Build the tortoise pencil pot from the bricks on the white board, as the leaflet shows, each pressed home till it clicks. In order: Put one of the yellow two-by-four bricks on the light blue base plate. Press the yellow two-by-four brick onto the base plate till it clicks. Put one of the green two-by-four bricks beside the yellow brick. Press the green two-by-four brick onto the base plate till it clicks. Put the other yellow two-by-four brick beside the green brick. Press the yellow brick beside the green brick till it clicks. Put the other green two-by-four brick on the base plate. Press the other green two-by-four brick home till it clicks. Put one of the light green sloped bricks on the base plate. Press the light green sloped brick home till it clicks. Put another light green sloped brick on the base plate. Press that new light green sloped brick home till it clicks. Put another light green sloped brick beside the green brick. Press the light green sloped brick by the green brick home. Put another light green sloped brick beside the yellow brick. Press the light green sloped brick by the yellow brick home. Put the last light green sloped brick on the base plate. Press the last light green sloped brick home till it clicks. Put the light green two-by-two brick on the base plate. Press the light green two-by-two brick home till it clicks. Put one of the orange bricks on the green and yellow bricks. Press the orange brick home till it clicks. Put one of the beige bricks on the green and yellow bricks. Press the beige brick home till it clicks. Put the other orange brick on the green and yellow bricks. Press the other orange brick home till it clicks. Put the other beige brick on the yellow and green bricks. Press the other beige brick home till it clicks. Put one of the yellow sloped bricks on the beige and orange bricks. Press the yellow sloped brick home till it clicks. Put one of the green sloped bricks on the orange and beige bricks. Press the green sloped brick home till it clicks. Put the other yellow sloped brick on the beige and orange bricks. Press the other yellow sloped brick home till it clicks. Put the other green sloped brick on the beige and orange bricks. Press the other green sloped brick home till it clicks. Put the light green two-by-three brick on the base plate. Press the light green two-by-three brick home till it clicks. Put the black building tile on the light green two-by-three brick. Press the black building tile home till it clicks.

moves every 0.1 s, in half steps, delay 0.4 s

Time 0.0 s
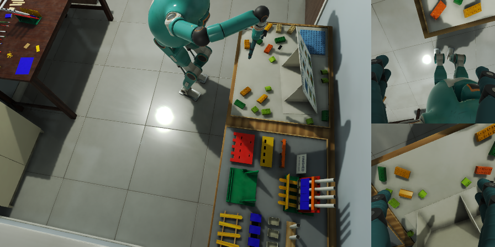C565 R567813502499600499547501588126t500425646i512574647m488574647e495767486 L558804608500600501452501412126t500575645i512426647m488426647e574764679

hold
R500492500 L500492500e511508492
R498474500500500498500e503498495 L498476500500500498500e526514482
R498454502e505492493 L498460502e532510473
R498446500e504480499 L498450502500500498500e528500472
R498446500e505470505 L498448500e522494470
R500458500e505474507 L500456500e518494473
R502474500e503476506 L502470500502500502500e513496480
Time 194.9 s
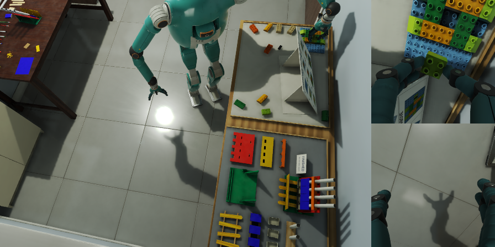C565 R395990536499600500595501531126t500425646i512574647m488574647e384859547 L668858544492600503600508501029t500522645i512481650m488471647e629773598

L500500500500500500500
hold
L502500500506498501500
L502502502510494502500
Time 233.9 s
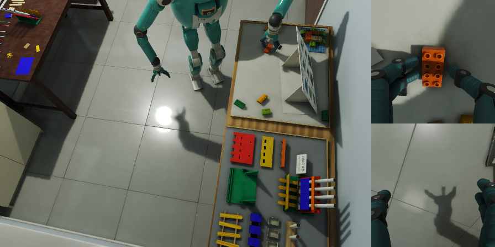C565 R399990580499600500595501530126t500425646i512574647m488574647e389859591 L600874547500600500419500558043t500531646i512470647m488471646e632781606

hold
Lt500495500i500505500m500504500
Lt500495500i500505500m500504500
Lt500495500i500505500m500504500
Lt500495500i500505500m500504500
Lt500499500i500501500m500504500
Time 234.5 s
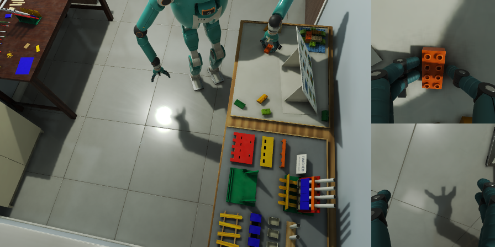C565 R399990580499600500595501530126t500425646i512574647m488574647e389859591 L600874547500600500419500558037t500527646i512473647m488473646e632782606

Lt500494498i500505498m500504499
Lt500481493i500515495m500513496
Lt500470486i500523491m500521492
L502486502t500468483i500526489m500524490
L507464503500498500500i500527489m500525490
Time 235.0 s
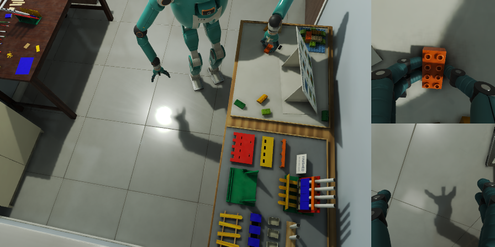C565 R399990580499600500595501530126t500425646i512574647m488574647e389859591 L600874547500600500419500558029t500523646i512477647m488477647e632782606

L524446513500494500500
L553438529500492500500t500470485
L577440543500490500500
L589456556500486500500
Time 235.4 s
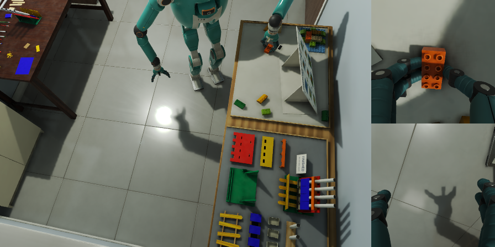C565 R399990580499600500595501530126t500425646i512574647m488574647e389859591 L600873547500600500419500558025t500520645i512478646m488478646e632781606

L598470560502484500500
L602478558502484502500
L606484547500484500500
L610490534500482500500
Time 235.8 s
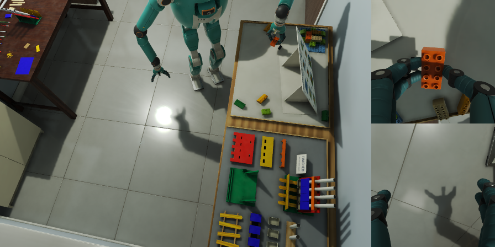C565 R399990580499600500595501530126t500425646i512574647m488574647e389859591 L610861552500600500416500554025t500520645i512478646m488478646e634776619

L614494519500482500500
L616498505500484500500
L618502495500484498500
L618506491500484498500e505512453
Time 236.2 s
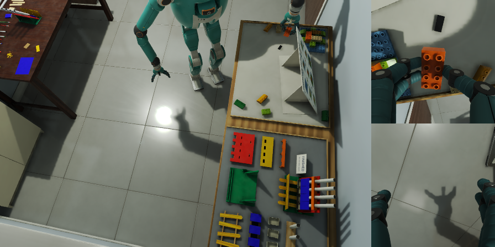C565 R399990580499600500595501530126t500425646i512574647m488574647e389859591 L632856564500600500410500543025t500520645i512478646m488478646e634773635

L610510494500486498500
L599514497500490498500
L580520504502492498500
L555520506
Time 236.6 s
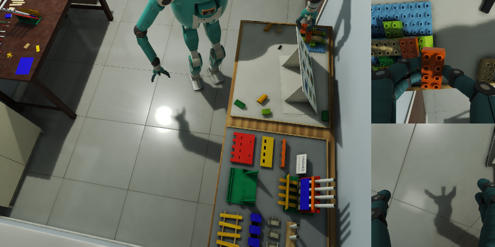C565 R399990580499600500595501530126t500425646i512574647m488574647e389859591 L657855566499600500405499531025t500520645i512478646m488478646e634774634

L531514505500498498500
L512506502
hold
hold
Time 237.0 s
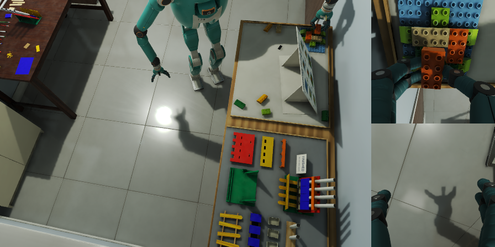C565 R399990580499600500595501530126t500425646i512574647m488574647e389859591 L678858566499600500403499523025t500520645i512478646m488478646e635779623

L498506498499498496500
L496514499499496492500
L496522499
L498526500
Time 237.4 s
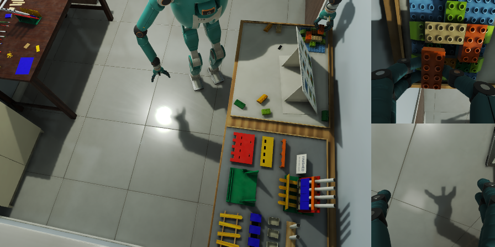C565 R399990580499600500595501530126t500425646i512574647m488574647e389859591 L682860566500600500403500522025t500520645i512478646m488478646e635781621

L500524498
L499518496
L499510496
L500506498
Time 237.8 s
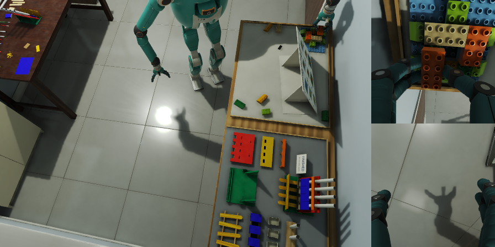C565 R399990580499600500595501530126t500425646i512574647m488574647e389859591 L682863566504600500402504521025t500520645i512478646m488478646e635781622

L500504500m500526489
L500506500
L500506500
L500506500
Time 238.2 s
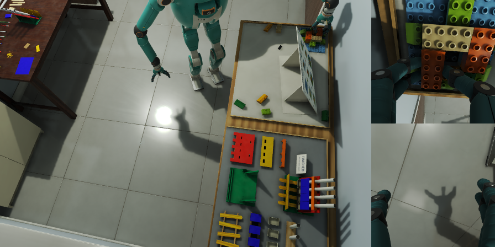C565 R399990580499600500595501530126t500425646i512574647m488574647e389859591 L681867565503600500402503521025t500520645i512478646m488478646e635782621

L500506500
hold
hold
L500508500502500500500t500484494i500514495m500514495
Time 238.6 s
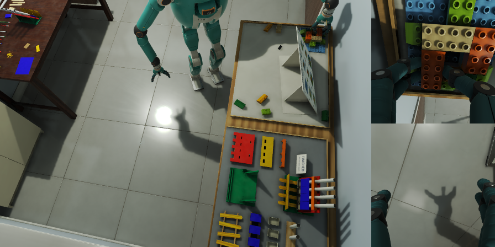C565 R399990580499600500595501530126t500425646i512574647m488574647e389859591 L681868565503600500402503521025t500520645i512478646m488478646e635783620

Lt500499500i500501500m500501500
Lt500502500i500499500m500499500
L502504500t500503500i500498500m500498500
L504500499t500503500i500497500m500497500
L508492499t500508500i500492500m500492500
L508476499t500519500i500485500m500484500
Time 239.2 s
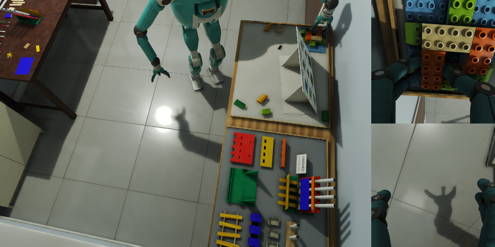C565 R399990580499600500595501530126t500425646i512574647m488574647e389859591 L681868565504600500402504521027t500521645i512477647m488477646e635783620

L510462499t500521500i500486500m500487500
L516462498497500494500t500512500m500491500
L521472495496500488500t500503500
L527486494495500482500t500498500
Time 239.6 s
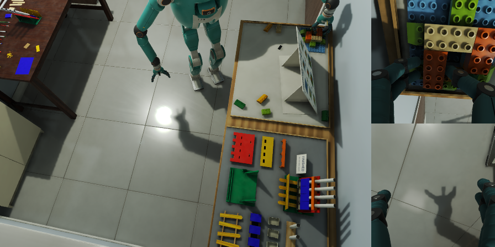C565 R399990580499600500595501530126t500425646i512574647m488574647e389859591 L682867565504600501402503521039t500528645i512472647m488472646e635783619

L531494491495500481500
L525500494496500484500
L514506498497500490500
L506512499499500496500
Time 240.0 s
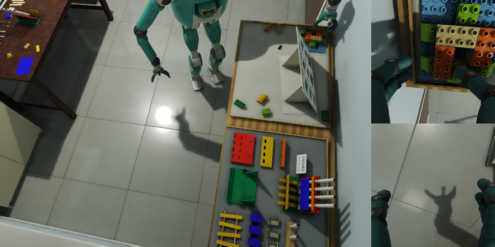C565 R399990580499600500595501530126t500425646i512574647m488574647e389859591 L686860564509600499403509521065t500543645i512460647m488461646e635781621

L502516500
L500522500
L498532500e501504494
L500540500e501506490
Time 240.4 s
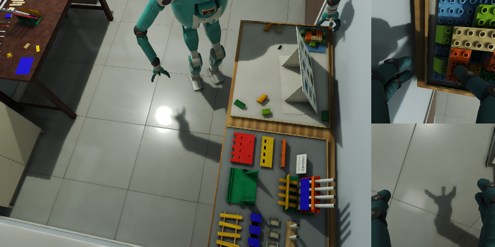C565 R399990580499600500595501530126t500425646i512574647m488574647e389859591 L691861563519598496404520520064t500541645i512460647m488460646e635780622

L500542500t500502502
L500542500
R502498500 L504504497500500500500i500501500m500501500
R500500502
